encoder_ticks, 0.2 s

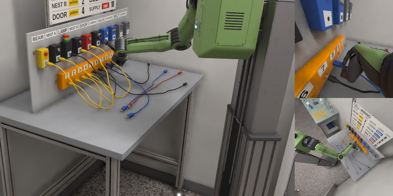R joints 0 50 74 -71 129, 402 -667 73, 41 -30 -86, -48 -87 7, 0, tips 16 36 106, 20 53 108, 7 44 68, -10 41 60. Torso joints 824. Base. Camera 397 1115 676, -10 -91 -40, -100 8 6
2044,2614,2887,1236,3521,0,16,36,106,20,53,108,7,44,68,-10,41,60,824,0,0,2048

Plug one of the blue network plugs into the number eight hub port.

2050,2613,2885,1234,3517,0,18,33,106,19,59,107,6,44,73,-10,40,65,824,0,0,2049
